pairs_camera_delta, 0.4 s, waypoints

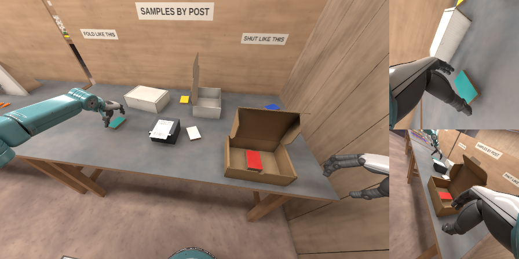R 397 143 350, -25 66 71, -57 -69 44, 52, tips 15 13 124, 21 80 125, 4 80 125. L -428 -60 698, -32 59 74, -32 67 -67, 96, tips 15 12 123, 21 -105 124, 4 -106 125. Base. Head 8 45. Camera 1273, 0 -71 -71

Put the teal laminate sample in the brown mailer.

R: position x=+0 y=+0 z=+0 grip=+1 thumb thumb_x=+0 thumb_y=+0 thumb_z=+0 index index_x=+0 index_y=+0 index_z=+0 middle middle_x=+0 middle_y=+0 middle_z=+0 | L: position x=+1 y=+17 z=+17 rotation rx=+0.1 ry=-0.1 rz=-0.1 thumb thumb_x=+0 thumb_y=-2 thumb_z=+1 index index_x=+0 index_y=+1 index_z=+2 middle middle_x=+0 middle_y=+2 middle_z=+0
